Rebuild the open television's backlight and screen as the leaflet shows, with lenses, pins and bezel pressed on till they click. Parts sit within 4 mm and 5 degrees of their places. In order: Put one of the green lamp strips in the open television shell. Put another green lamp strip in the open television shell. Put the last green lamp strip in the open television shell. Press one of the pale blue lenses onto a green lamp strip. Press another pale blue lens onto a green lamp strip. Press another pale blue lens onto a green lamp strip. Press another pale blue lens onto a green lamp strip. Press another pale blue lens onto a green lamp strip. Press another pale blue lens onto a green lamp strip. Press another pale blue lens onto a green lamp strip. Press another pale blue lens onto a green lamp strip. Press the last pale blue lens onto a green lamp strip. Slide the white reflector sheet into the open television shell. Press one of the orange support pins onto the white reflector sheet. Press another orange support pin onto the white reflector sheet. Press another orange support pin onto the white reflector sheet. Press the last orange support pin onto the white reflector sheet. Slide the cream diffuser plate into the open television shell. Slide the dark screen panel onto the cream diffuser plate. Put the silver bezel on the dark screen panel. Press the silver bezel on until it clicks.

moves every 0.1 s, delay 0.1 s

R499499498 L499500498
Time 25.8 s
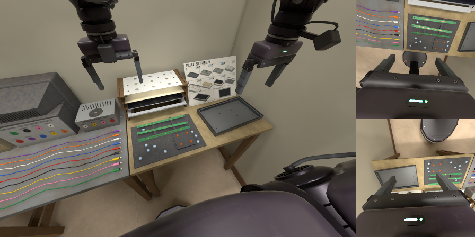C548 R560554333500600500406500466110e591489263 L454553336500600500594500534110e441491258 E480547

R499498498 L499498498
R500494498e499494503 L500494498e502496502
R500488499e499488503 L500489498e500490502
R499483498e500483503 L499484498e500485502
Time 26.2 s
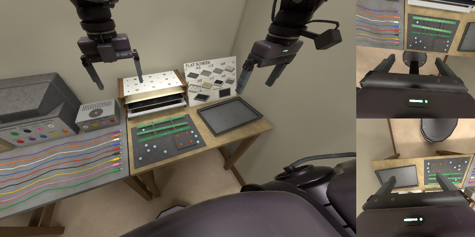C548 R561554333500600500406500466110e591489263 L454553336500600500594500534110e441491258 E480547

R499479498e499480502 L499480498e502482502
R499475498e497477502 L499475498e506480502
R499473498e495476501 L499473498e508480502
R499476499e496478502 L499476498e505481502
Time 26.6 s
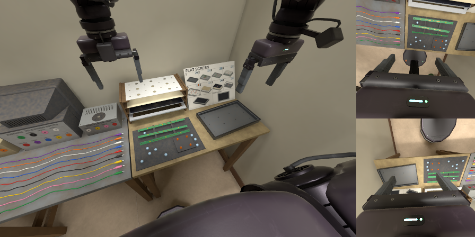C548 R560553332500600500406500466110e590489262 L454551336500600500594500534110e442490258 E480547

R500478499e498479503 L499479498e502481502
R500479499e499480503 L499479498e502481502
R499480498e500480503 L500480499e501481502
R499480498e500480503 L500480498e501481503
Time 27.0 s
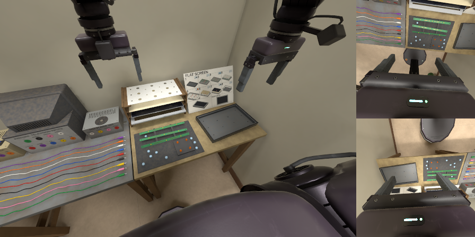C548 R560552333500600500406500466110e590489262 L454551336500600500594500534110e443490258 E480547

R499479498e499479502 L499479498e501481503
R499478498e499479502 L499478498e502481502
R499478498e498479503 L499479498e502481502
R499478498e498479503 L499479498e502481502
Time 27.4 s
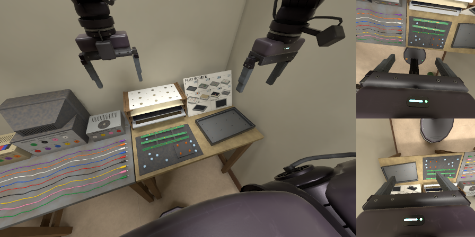C548 R560552332500600500406500466110e590489262 L454551336500600500594500534110e442490258 E480547

R499479498e499479503 L499479498e502481502
R500479499e500480503 L500480498e501481502
R500479499e499479503 L500480498e501481503
R499478498e498478502 L499479498e501481503
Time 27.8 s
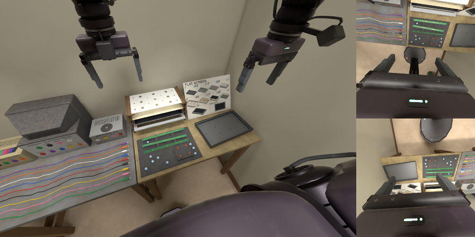C548 R561553333500600500406500466110e590489262 L454551336500600500594500534110e442490258 E480547

R499478498e499479503 L499479498e501481502
R499479498e499479503 L499479497e502481502
R499481498e500480503 L499481497e500481503
R499485498e503482504 L499485498e495482504
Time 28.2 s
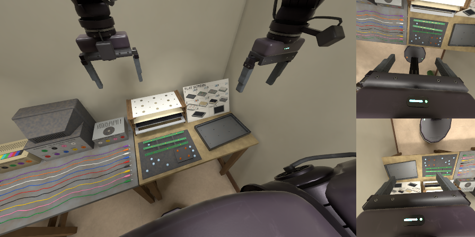C548 R560553333500600500406500466110e590489262 L454552336500600500594500534110e442490258 E480547

R499490498e503488504 L499491498e497489503
hold
hold
hold
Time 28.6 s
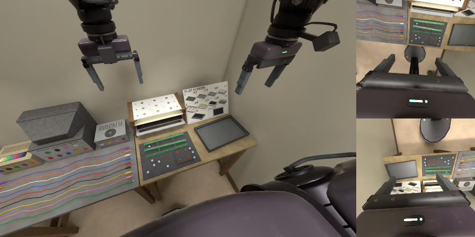C548 R560554333500600500406500466110e591490263 L454553336500600500594500534110e440491258 E480547

hold
hold
B501497504
B505489515
R500499499 B510478530
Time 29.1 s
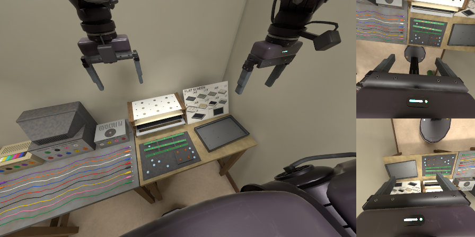C548 R560554333500600500406500466110e592490265 L455553336500600500594500534110e442491259 E480547

B516468544
B520460554
B522455560
B523454562
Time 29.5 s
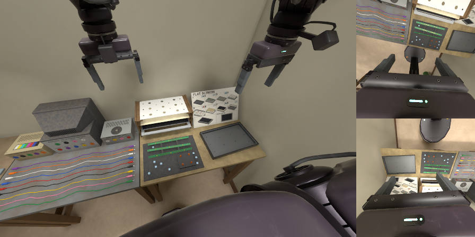C548 R560554333500600500406500466110e592489269 L454553337500600500594500534110e443491260 E480547

B522457560
B519463553
B515470542
B510480528
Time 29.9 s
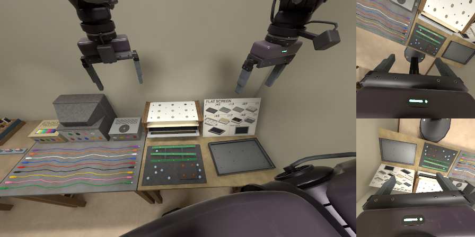C548 R560554332500600499406499466110e590489263 L453553335500600499594501534110e439490257 E480547

B504491513
hold
hold
B500500501 E494500
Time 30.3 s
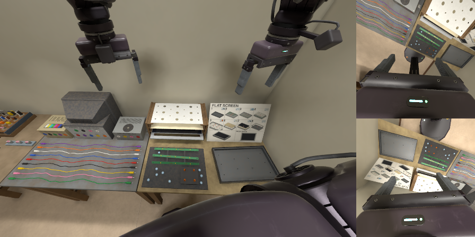C548 R560554331500600500406500466110e591489261 L454553335500600500594500534110e440490256 E480547

E473499
E445499
E422498
E420498
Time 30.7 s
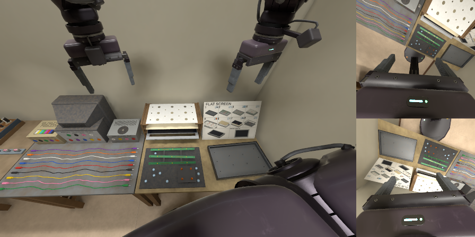C548 R546554340500600500412500453110e586489276 L440553329500600500588500547110e438491250 E472547

E440499
hold
hold
hold
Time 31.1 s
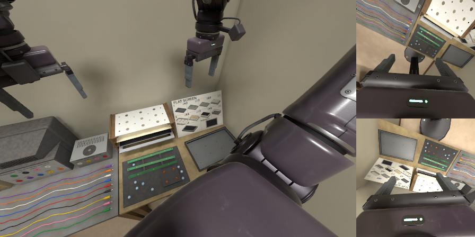C547 R517554348500600500426500433110e572490295 L418553310500600500574500567110e435491233 E458547

hold
hold
hold
R495518501505493502460
